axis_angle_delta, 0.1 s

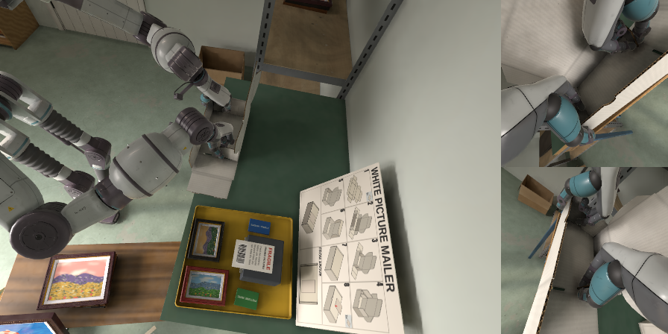R 746 -24 872, 22 -15 -96, 41 91 -5, 0, tips 20 39 153, 27 57 151, 8 58 77. L 679 167 891, -10 33 -94, -99 1 11, 32, tips 22 -21 153, 22 -93 154, 9 -54 93. Base. Camera 819 -557 1692, 4 51 -86, 98 14 12

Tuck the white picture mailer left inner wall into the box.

right position: -0.1 -0.5 -3.1; rotation: 0.65 0.75 0.12 1.1; thumb: 0.3 1.5 -0.4; index: 0.1 -0.3 -0.1; middle: 0.0 -0.2 0.1
left position: 0.5 0.6 -0.4; rotation: 0.80 0.60 0.00 1.6; gripper: 3.2; thumb: 0.0 0.0 0.0; index: -0.2 -0.2 0.0; middle: 0.0 0.0 0.0
base: 0.0 0.0 0.0
